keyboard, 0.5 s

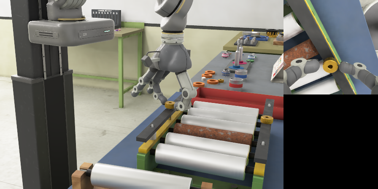R 82 306 913, 0 100 0, -62 0 79, 36, tips 0 -34 160, 30 124 157, 0 26 159, -30 123 158. Base. Camera 1248, 0 29 96, 100 -1 0

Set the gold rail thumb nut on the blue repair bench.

> x26 thumb 0 9 -2 index 0 1 -1 middle 0 -6 0 ring 0 1 -1
